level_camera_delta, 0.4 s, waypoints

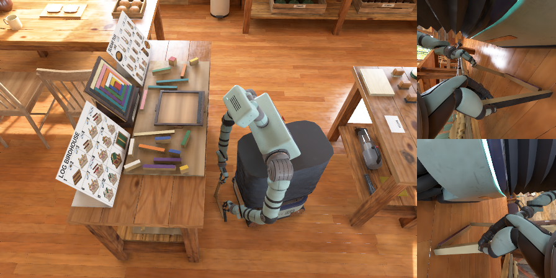R 79 1863 1008, -38 86 -35, 55 -9 -83, 0, tips 10 32 104, 17 36 101, 4 51 106. L 97 1843 784, -51 86 -7, 10 -2 -99, 7, tips 13 -29 104, 18 -49 105, 4 -49 105. Base. Camera 2048, -1 80 60, 100 1 0

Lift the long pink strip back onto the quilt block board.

R499502500500500500500t508520492i500495497m500485493 L498502501512488500493t501477490i498515493m500508496 B500500500
